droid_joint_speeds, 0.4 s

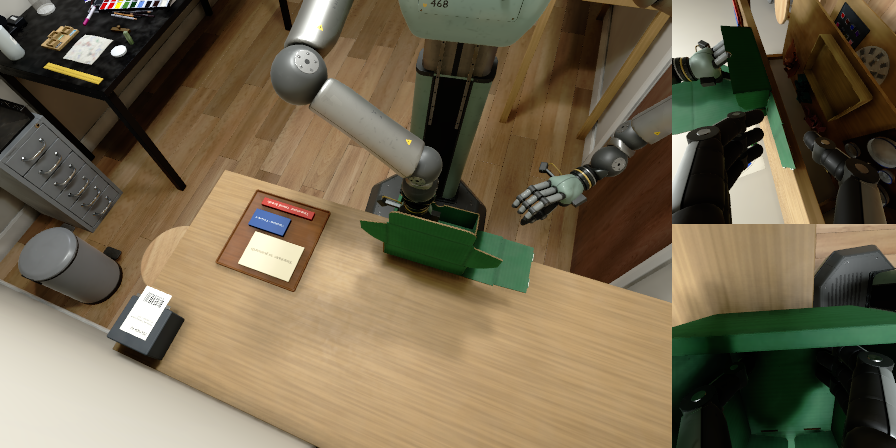R joints 85 8 -121 94 -58 -7 -1, 435 -15 840, -1 0 -100, -100 6 1, 71, tips 0 -43 145, 23 43 146, 0 45 146, -23 45 146. L joints 26 74 -115 105 48 20 36, 314 258 845, 63 -69 -35, -11 37 -92, 46, tips 0 32 145, 23 -31 146, 0 -31 146, -23 -32 146. Torso joints 834. Base. Camera 915 12 1774, -43 -22 -88, -29 95 -9

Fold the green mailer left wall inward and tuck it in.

[0.00, 0.00, 0.00, 0.00, 0.00, 0.00, 0.00, 0.39, 0.000, 0.000, 0.000, 0.000, 0.000, 0.000, 0.000, 0.000, 0.000, 0.000, 0.000, 0.000, -0.65, -0.71, 0.37, -0.88, 0.95, -0.17, 0.85, 0.68, 0.000, -0.013, -0.001, 0.000, 0.005, -0.001, 0.000, 0.005, -0.001, 0.000, 0.005, -0.001, 0.000, 0.000, 0.000, 0.000]
